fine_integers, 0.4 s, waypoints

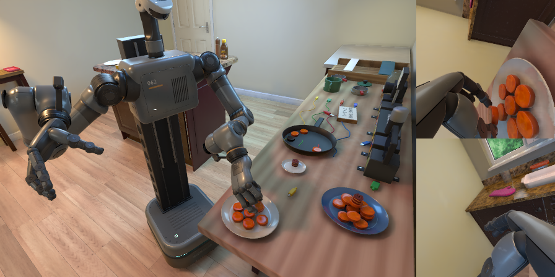R 488 -390 292, 78 43 -46, 44 -89 -9, 96, tips 17 -13 122, 29 106 123, 6 107 125, -18 107 121. L 646 -5 56, 56 32 -76, -61 78 -11, 16, tips 16 -24 124, 25 -68 126, 6 -44 68, -13 -41 61. Camera 953 -345 576, -71 44 -54, 56 82 -7
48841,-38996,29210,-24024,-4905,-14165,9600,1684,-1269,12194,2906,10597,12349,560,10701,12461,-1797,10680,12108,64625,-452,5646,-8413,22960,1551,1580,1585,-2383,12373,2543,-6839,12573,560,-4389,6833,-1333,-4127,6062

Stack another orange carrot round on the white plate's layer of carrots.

48846,-38988,29213,-24026,-4905,-14167,9600,1682,-1267,12195,2905,10594,12350,560,10697,12462,-1797,10676,12109,64687,-537,4357,-8413,22962,1546,79,1741,-2987,12281,2538,-6276,12449,560,-4391,6775,-1337,-4124,6071
